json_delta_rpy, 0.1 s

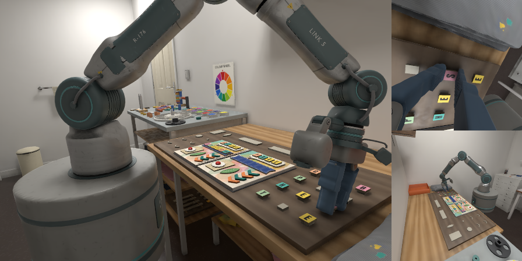R 523 -238 32, -27 -8 -96, -92 -28 28, 24. Camera 186 -606 319, 17 96 -23, 98 -19 -7

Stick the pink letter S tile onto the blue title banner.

{"arm": {"position": {"x": 1.1, "y": 0.4, "z": 1.3}, "grip": 0.23}}
